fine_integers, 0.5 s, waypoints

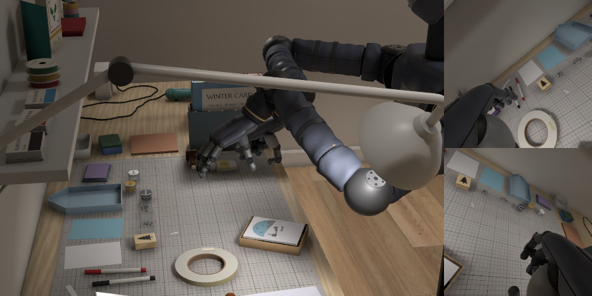R 483 -48 141, -3 3 -100, 92 -40 -3, 28, tips 16 18 107, 16 77 108, 6 44 74, -10 40 66, -21 39 60. L 593 147 232, 0 0 -100, -100 0 0, 96, tips 15 12 123, 21 -106 124, 4 -106 125, -13 -107 122, -28 -104 102. Camera 770 1553 912, -11 -91 -41, -99 12 -1
48346,-4771,14090,-25944,-17063,108,2761,1592,1761,10671,1640,7656,10781,618,4389,7373,-999,4047,6602,-2120,3916,5966,59286,14748,23152,22212,-22198,-5,9600,1510,1199,12309,2107,-10565,12424,400,-10619,12530,-1251,-10690,12154,-2812,-10438,10221

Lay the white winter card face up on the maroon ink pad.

done
